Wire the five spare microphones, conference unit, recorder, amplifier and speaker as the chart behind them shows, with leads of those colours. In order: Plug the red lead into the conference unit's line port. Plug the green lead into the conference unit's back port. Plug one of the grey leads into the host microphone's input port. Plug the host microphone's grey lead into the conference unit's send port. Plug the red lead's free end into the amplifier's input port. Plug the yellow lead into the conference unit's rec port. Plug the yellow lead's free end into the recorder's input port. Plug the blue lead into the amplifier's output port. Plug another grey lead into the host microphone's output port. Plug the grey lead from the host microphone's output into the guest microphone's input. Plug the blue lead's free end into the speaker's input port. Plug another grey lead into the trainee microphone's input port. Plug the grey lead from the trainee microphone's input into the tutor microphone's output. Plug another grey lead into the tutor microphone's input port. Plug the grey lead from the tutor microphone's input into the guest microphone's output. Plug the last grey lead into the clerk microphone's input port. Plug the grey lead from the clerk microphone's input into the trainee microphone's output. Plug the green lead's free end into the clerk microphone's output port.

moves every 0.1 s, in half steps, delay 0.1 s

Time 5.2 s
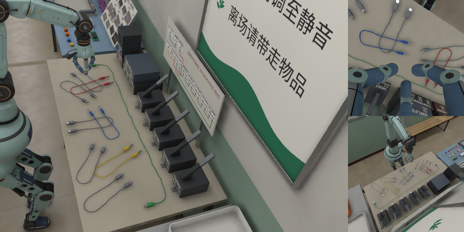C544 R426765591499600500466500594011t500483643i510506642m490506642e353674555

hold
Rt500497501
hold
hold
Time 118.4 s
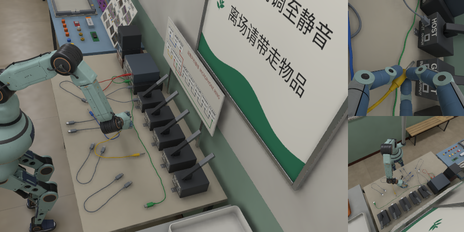C544 R477825578523558578591459503009t500486646i507504644m487508647e418714542

R462496596500492500500
R460496594502494500500
R458496592502494500500
R454494592502494500500
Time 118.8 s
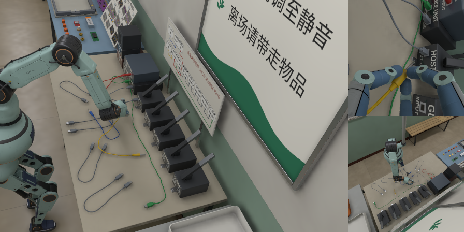C544 R469824599519558579591459508011t500485646i509505644m487508646e416710553

R448494588500494500500
R440492582500496502500
R434490578
R430490574502500500500
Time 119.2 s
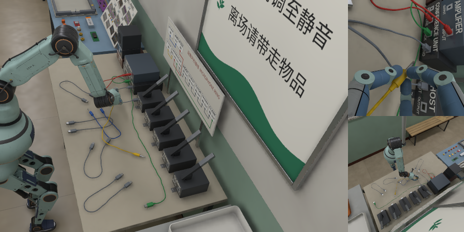C544 R456822618517558580591460511011t500485646i509505644m487508646e411705564

R428490572
R428490574502500500500
R430492576
R438494580
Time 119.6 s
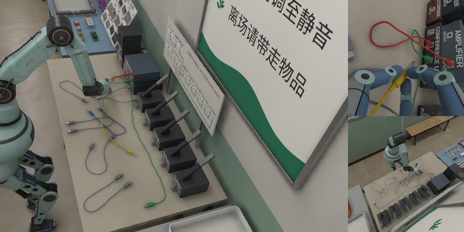C544 R441820634517558580591459510011t500485646i509505644m487508646e404701574

R442498586502502500500m503497499
R450500590502504500500
R454502594502504502500
R460502594502504502500t500504498i499500500
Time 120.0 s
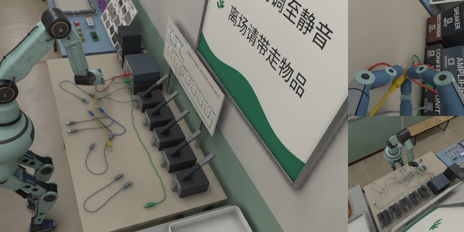C544 R431820651519557580591459508011t500486646i509505644m487508647e399701583

R462504596500504500500i498499499m504496497
R462504596500504500500t500505498i497499499m505495497
R461504598502504500500t500505497i497498498m506494496
R462504596502506500500t500506497i497498498m506493496
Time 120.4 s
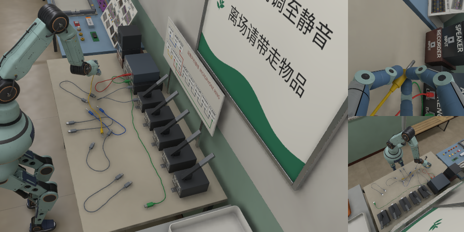C544 R421821675521557579591460505008t500487646i506504644m487508647e391704598

R464504594t500507497i497498498m507493496
R462504594502504500500
R464506594502506500500t500506497
R476510584500514500500
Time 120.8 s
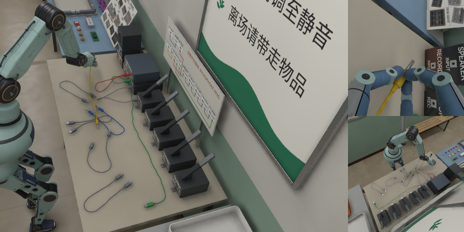C544 R414822695524557579592460501007t500487645i505503642m488509646e385709610

R494514564500526500500
R516514514502538500500
R534514466502550500500
R544512442502558500500
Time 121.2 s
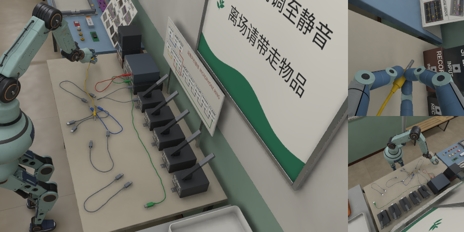C544 R417826700544556570588460476007t500487645i505503642m488509646e379713617

R548512440500564500500
R558518440498566500500m507492495
R566522446498566500500
R572524464500554500500
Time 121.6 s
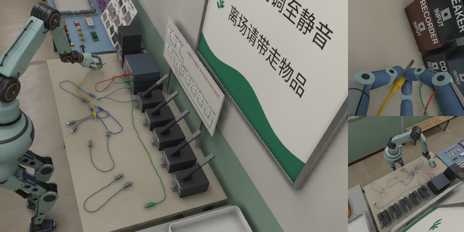C544 R430829687571557542568460439006t500487645i505503642m488509646e377716620

R574524482500540498500
R558520494500524498500
R536512500500512498500
R518506500t500505498i500501500m505492497
